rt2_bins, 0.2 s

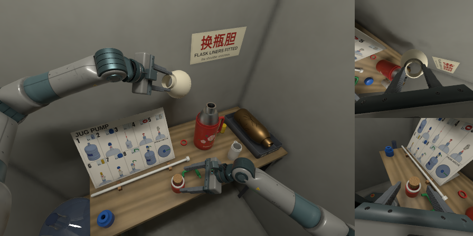R 415 6 99, 7 76 -65, 100 -9 0, 89. L 669 112 433, 69 -44 -58, 62 -4 78, 56. Base. Camera 136 9 765, 70 8 -71, 12 -99 0

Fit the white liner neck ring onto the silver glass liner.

0 129 141 116 128 128 128 78 128 128 128 128 128 128 162 128 128 128
